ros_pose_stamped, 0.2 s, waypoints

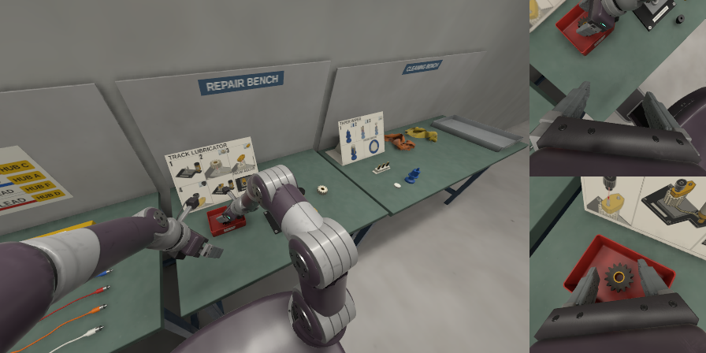R 549 -63 54, 52 41 -75, 62 -78 1, 69. L 328 26 224, 19 -35 -92, -80 -59 6, 94. Base. Camera 19 -34 735, 68 -30 -67, -40 -92 0
right_pose: {position: {x: 0.5487, y: -0.0632, z: 0.0538}, orientation: {x: -0.882, y: -0.310, z: -0.335, w: 0.114}}
right_gripper: {position: 0.0689}
left_pose: {position: {x: 0.3276, y: 0.0262, z: 0.2244}, orientation: {x: 0.878, y: -0.435, z: 0.165, w: 0.115}}
left_gripper: {position: 0.0940}
base: {forward: 0.0000, left: 0.0000, turn_left: 0.000}

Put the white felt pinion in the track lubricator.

right_pose: {position: {x: 0.5469, y: -0.0858, z: 0.0909}, orientation: {x: -0.888, y: -0.290, z: -0.340, w: 0.110}}
right_gripper: {position: 0.0779}
left_pose: {position: {x: 0.3271, y: 0.0263, z: 0.2246}, orientation: {x: 0.877, y: -0.435, z: 0.165, w: 0.114}}
